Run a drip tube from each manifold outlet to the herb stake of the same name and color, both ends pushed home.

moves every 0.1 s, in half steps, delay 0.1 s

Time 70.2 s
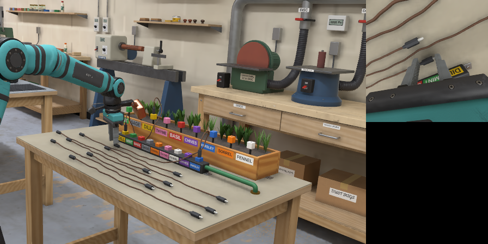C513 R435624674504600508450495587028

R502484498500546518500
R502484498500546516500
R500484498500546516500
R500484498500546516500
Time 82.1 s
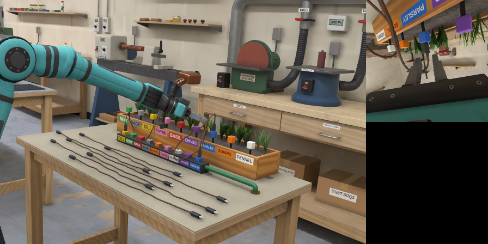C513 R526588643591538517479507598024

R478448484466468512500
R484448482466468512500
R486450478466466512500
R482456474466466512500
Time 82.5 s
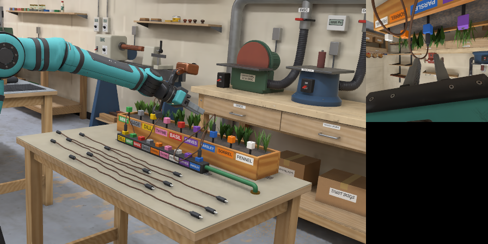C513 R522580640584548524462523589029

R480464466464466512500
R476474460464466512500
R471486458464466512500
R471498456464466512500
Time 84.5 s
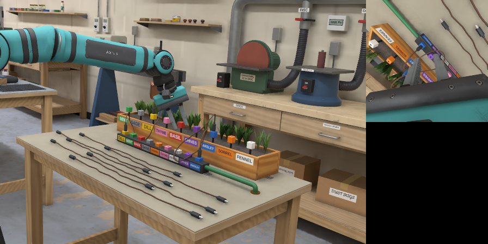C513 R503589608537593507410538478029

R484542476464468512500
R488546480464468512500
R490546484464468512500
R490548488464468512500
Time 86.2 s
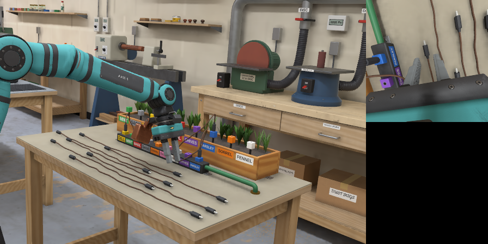C513 R500619602525593475428500430029

R514550484
R508542490500500500500
R502530494
R500516498
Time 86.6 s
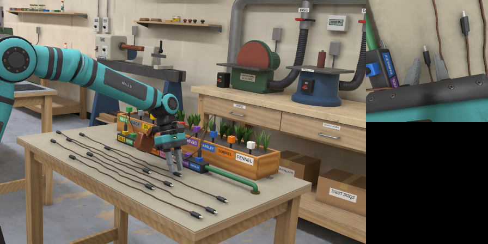C513 R502627599525593474428500430029

hold
hold
R498500500500500500471
hold
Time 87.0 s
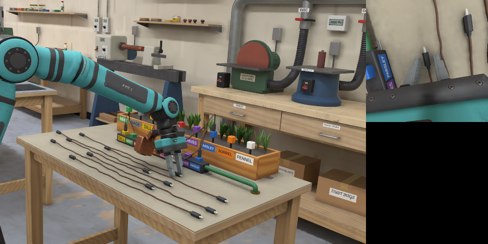C513 R503629599525593474428500430029

hold
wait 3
R498478500
R498458500
R498442500510506502500
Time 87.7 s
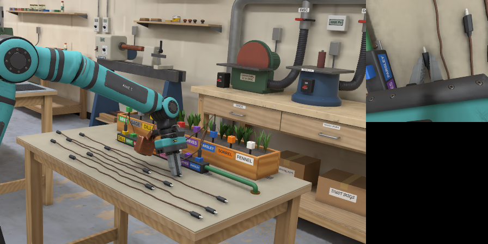C513 R503629599525593474428500430013

R498440500522512504500
R498448500532520506500
R498456502538522506500
R500464504540524506500
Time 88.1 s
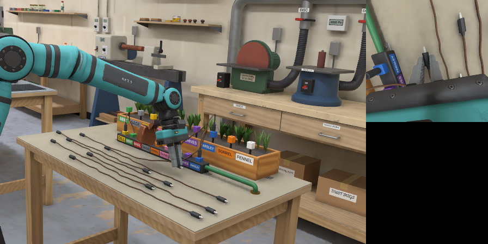C513 R503620599522596482424505435013

R500466504542524505500
R500464506542526505500
R500466506542526507500
R500466508542524507500
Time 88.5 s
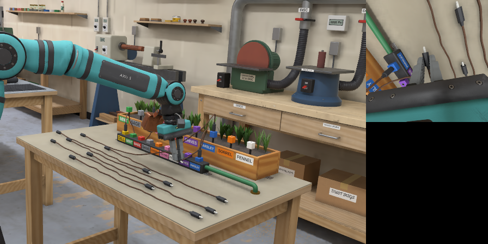C513 R503615600517598502416516449013

R500468508542524505500
R500468512542524505500
R502470514542526505500
R504472518544524505500
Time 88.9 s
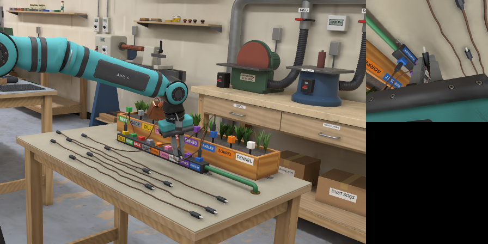C513 R503610601515596523409522466013

R504474520544524505500
R504478522542524505500
R506482526542526505500
R506486526542526507500
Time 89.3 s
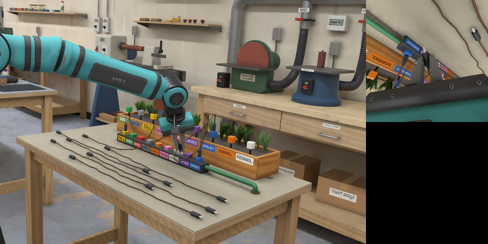C513 R504606605516588544404525485013

R506488528542526507500
R506488528542524505500
R506490528542524505500
R508492528542524505500
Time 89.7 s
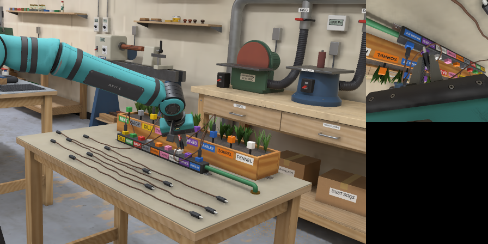C513 R506604609520577561403522505013

R508496528542526505500
R508496528542526505500
R508498528542526505500
R508500528542524505500
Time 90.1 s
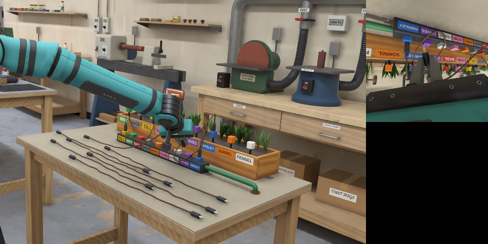C513 R508604614528561574404515524013

R510502530542524505500
R514508538536522506500
R519510546528518504500
R519514548518512502500
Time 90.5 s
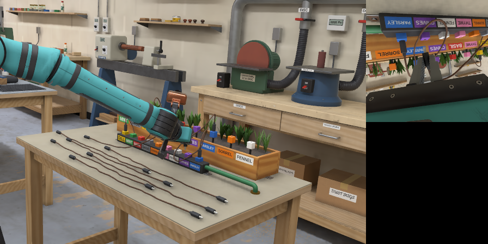C513 R510604619537544582408504539013

R517512544
R510508528
hold
hold
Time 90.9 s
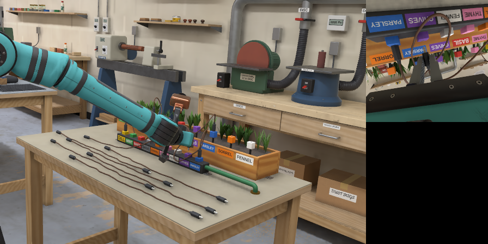C513 R513607627541538583410500544013

hold
hold
hold
hold
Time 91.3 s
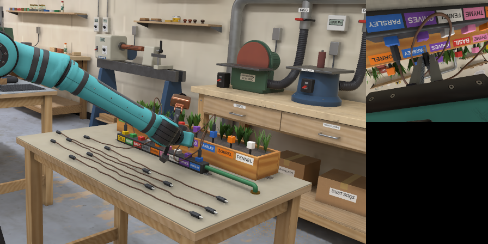C513 R513607627541538583410500544013

hold
hold
hold
hold
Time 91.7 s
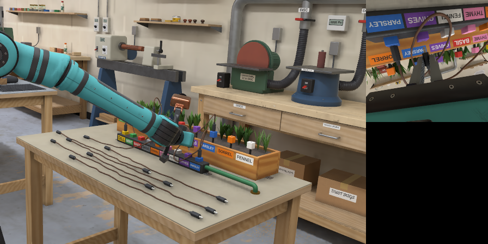C513 R513607627541538583410500544013

hold
hold
hold
hold
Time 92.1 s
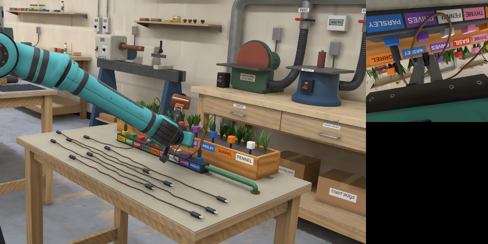C513 R513607627541538583410500544013

R496502500
R496508500500498500500
R496512500
R498514500
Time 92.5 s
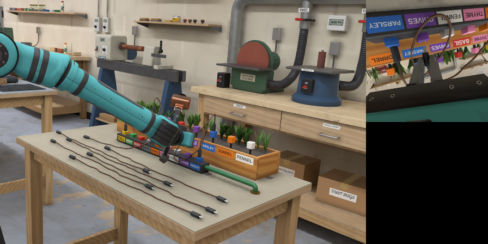C513 R513608627540538583410500544013

R498516500
R498518500
R498520500
R498520500
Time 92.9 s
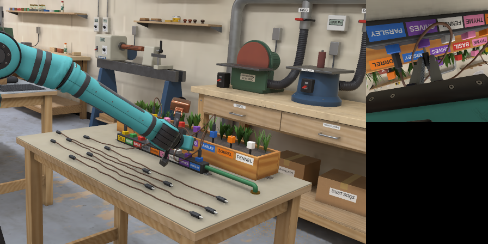C513 R513611627540538584410500543013

R498522500
R498524500
hold
hold
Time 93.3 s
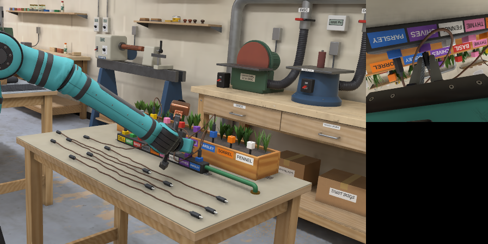C513 R513613627540537584410500543013

R498508500
R498500500
R498496500
R498494500
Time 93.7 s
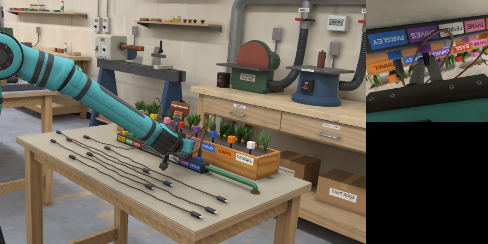C513 R513613627540536584410500543013

R498492500
hold
hold
hold
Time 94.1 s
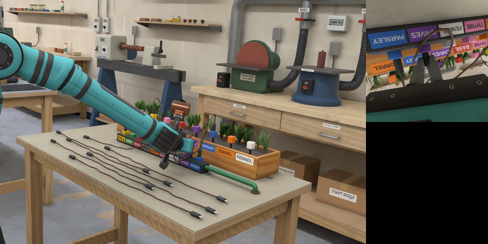C513 R513613627540538584410500543013

R496496498
hold
hold
hold
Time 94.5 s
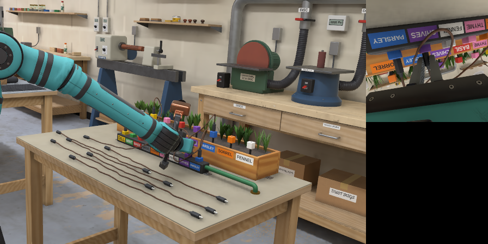C513 R513613627540538584410500543013

R498496500500500500511
hold
hold
hold
R494494492
